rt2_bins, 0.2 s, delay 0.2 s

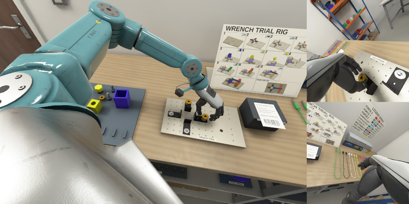R 537 -279 344, 0 1 -100, 100 0 0, 96, tips 15 -12 123, 21 106 124, 4 106 125. L 480 171 52, 1 -4 -100, -39 92 -4, 31, tips 16 -24 124, 24 -70 125, 6 -70 125. Base. Head 50 50. Camera 105 59 519, 42 49 -76, 76 -65 0

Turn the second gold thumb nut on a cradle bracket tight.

0 128 128 128 128 128 128 0 128 128 128 128 128 128 128 128 128 128 127 128 127 129 152 172 128 128 128 128 128 128 128 128 128 128 128 128 128 128
